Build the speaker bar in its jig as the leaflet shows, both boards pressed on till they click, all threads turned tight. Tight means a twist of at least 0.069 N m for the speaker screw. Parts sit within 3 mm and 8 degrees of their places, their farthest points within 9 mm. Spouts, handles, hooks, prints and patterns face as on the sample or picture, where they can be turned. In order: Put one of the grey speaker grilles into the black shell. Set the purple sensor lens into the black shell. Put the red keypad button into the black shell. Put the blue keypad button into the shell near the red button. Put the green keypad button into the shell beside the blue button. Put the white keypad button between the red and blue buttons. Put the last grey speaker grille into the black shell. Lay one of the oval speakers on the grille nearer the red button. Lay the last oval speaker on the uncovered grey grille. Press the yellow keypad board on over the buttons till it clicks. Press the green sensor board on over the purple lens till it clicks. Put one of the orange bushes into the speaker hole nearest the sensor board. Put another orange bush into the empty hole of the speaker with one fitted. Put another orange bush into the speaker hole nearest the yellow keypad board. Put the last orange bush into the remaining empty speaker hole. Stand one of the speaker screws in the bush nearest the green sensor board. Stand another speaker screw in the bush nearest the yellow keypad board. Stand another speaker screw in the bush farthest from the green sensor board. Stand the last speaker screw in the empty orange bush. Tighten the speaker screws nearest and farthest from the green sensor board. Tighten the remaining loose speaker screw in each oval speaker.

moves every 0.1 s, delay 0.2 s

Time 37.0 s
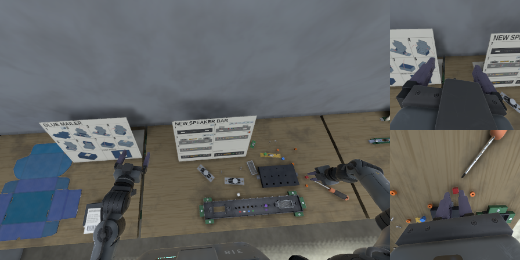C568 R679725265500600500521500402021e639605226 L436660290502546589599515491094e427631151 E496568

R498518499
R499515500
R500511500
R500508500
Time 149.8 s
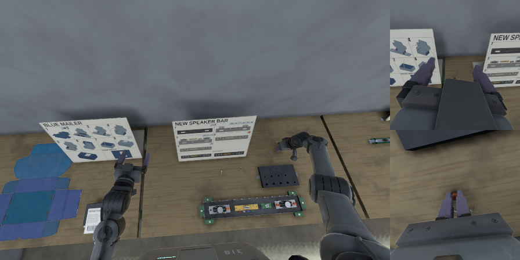C568 R644732309500600500400500495013e613627247 L436660290502546589599515491094e427631151 E496568

R472483479499489501500e498515467
R460494469499485501500
R454499465500483501500
R450501462500481501500
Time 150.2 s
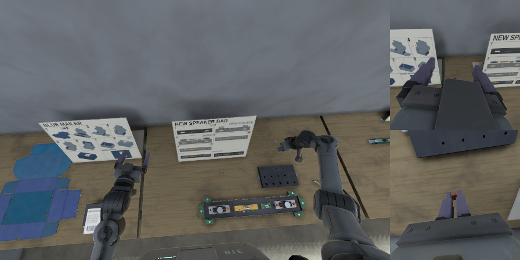C568 R637719304500600500401500486013e615632233 L436660290502546589599514491094e427631151 E496568

R449501462499481501500
R450501463499481500500e499502464
R451501464500481500500e514490469
R450501463500481501500e521483476
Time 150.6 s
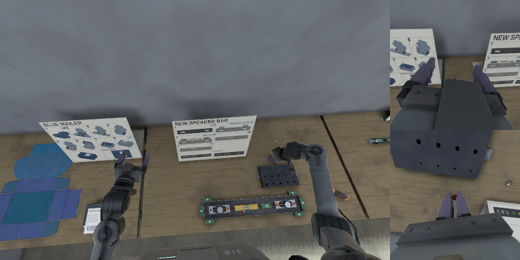C568 R614717288500600500409500458013e611637215 L434659286500546589599514493094e427630147 E496568

R450501462499481501500e512489479
R450501462499481501500
R449501462500482501500
R451501463500482501500
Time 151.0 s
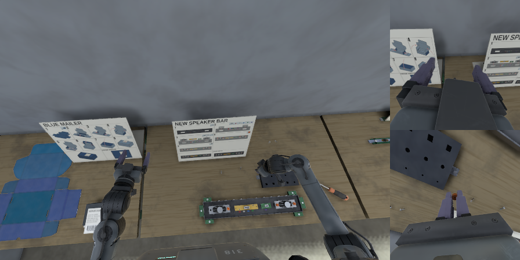C568 R597718274501600500422501438013e617633203 L436660290502546589599514491094e427631151 E496568

R451500463500481500500
R451500464500481500500
R451500463500482501500
R452500463500482501500e496501491
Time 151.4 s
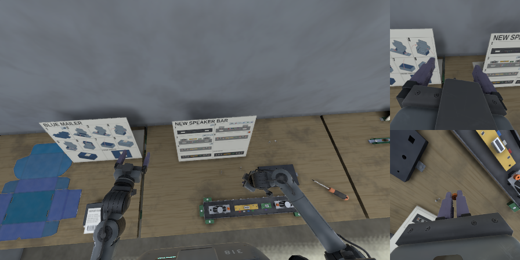C568 R572719256500600500445500416013e615633195 L436660290502546589599514491094e427631151 E496568

R452500464500481500500e498502499
R450500463500481500500
R451500464500482500500
R454500465500482500500
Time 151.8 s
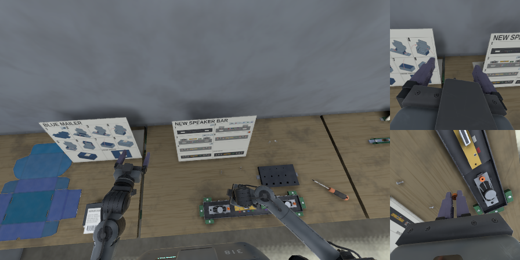C568 R552718241500600500469500405013e613633191 L434659286500546589599514493094e427630147 E496568

R457502466500483501500
R468510474499488501500
R479519483499492500500
R489523490
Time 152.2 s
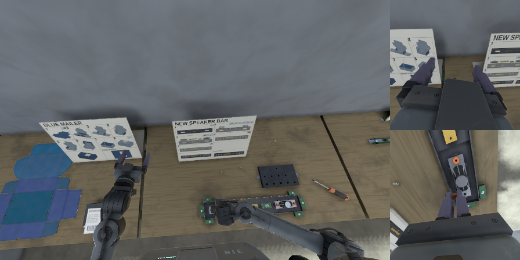C568 R530719225500600501498501400013e612637206 L436660290501546589599515491094e427631151 E496568

R497522497
R501514500
hold
hold
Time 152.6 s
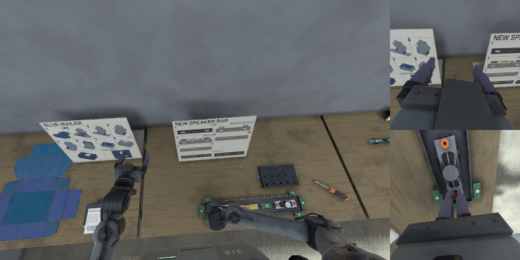C568 R524728221500600500505500400013e607640215 L436660290501546589599515491094e427631151 E496568

hold
R500502499500499500500
R500505498
R500505499
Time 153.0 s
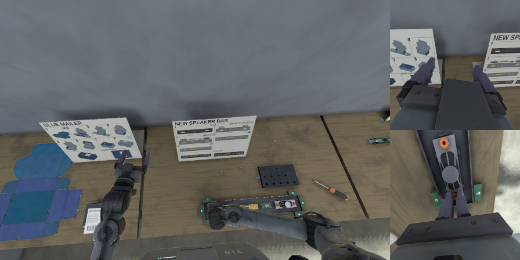C568 R524729221500600500505500400013e607640215 L436660290502546589599514491094e427631151 E496568

R500505500
R500504500
R500502500
hold
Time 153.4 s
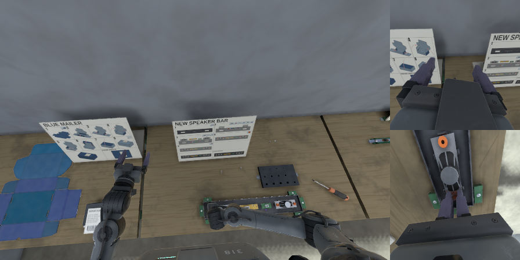C568 R524731221500600500506500400013e607641216 L436660290502546589599515491094e427631151 E496568

hold
R500500500500500500510
R500500500500500500507
hold
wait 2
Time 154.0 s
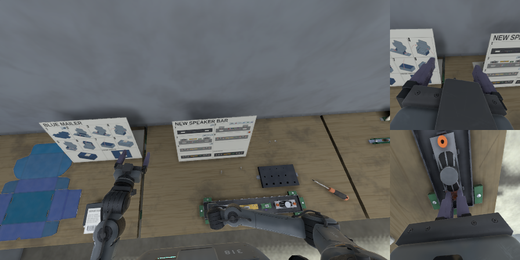C568 R524732221500600500506500400021e606641216 L436660290502546589599515491094e427631151 E496568

hold
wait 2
R500491500
R501481500
R505473502500501500500
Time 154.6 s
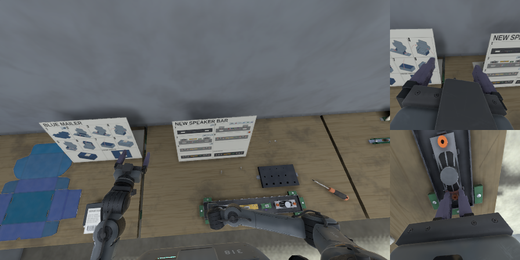C568 R524731221500600500506500400020e606641216 L436660290502546589599515491094e427631151 E496568

R511470506500502498503
R524479513500504495500
R538492519500507493500
R548498525500508492500
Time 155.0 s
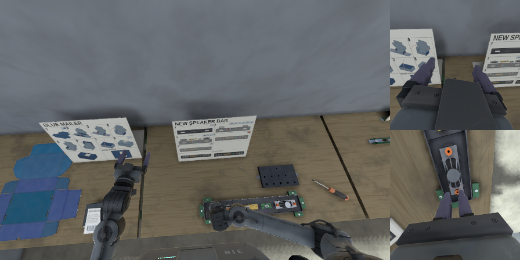C568 R528719223502600500503500400020e610639209 L436660290502546589599514491094e427631151 E496568

R551499528500509491500
R552499529500510490500
R553500529500510490500
R554500529499509490500
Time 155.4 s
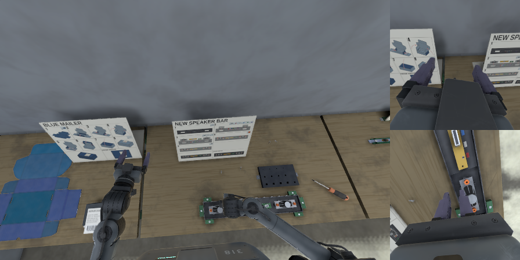C568 R549718233514599498491500400023e611635192 L436660290502546589599514491094e427631151 E496568

R554499529499509490500
R553500528498510491500
R553500529498510491500
R552500529498510490500
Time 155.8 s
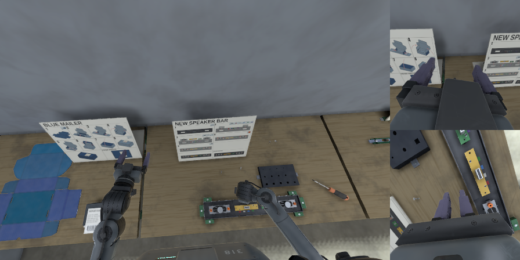C568 R573718245528596493476500403023e603636181 L436660290502546589599515491094e427631151 E496568

R552499530497509490500
R552499531497509491500
R552499530497509491500
R553499530497509491500
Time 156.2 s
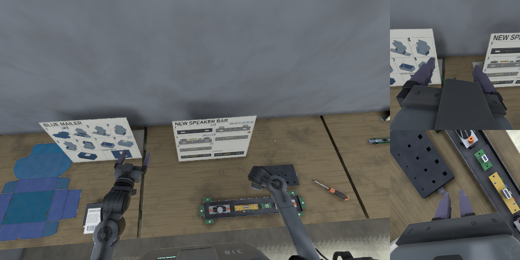C568 R597718257539591483462499407023e595641185 L436660290502546589599515491094e427631151 E496568

R553499530496510491500
R553499529496510492500
R552499528496509492500
R550499527495509492500
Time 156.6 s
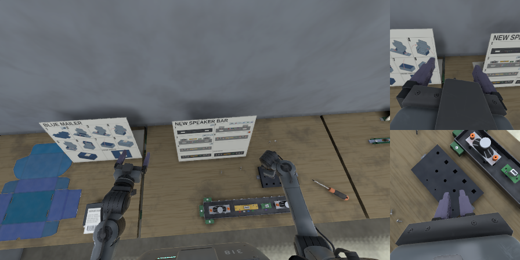C568 R621718269547584472449499414023e598644200 L436660290501546589599515491094e427631151 E496568

R546499525495508493500
R534499519497506495500
R521499511499503497500
R509500504499501499500
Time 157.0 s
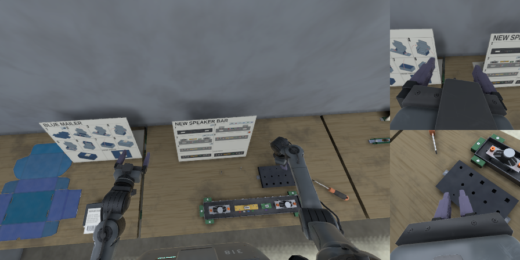C568 R642718280551576459438499422023e606641221 L436660290501546589599515491094e427631151 E496568

hold
hold
hold
hold
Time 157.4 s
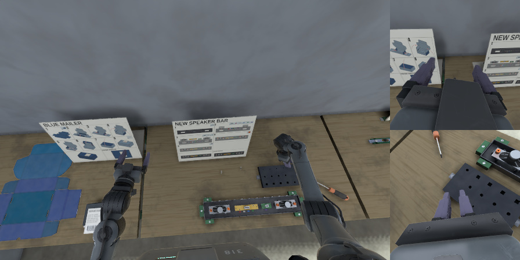C568 R646718282551575457436499423023e608638227 L436660290502546589599515491094e427631151 E496568

hold
B504500500
B515500500
B529500500
B543500501
